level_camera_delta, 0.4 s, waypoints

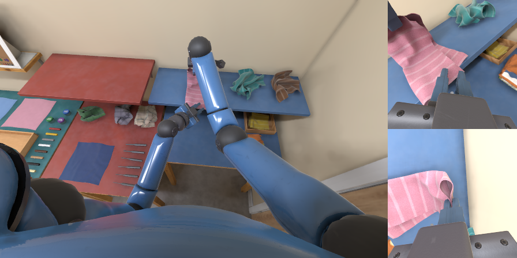R 24 515 633, 2 83 56, 3 -56 83, 3. L 24 605 479, 54 38 75, 59 47 -66, 18. Base. Camera 1754, 0 86 52, 100 0 0

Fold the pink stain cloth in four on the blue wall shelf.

R500500500500500500498 L504499483526501517507 B500500500
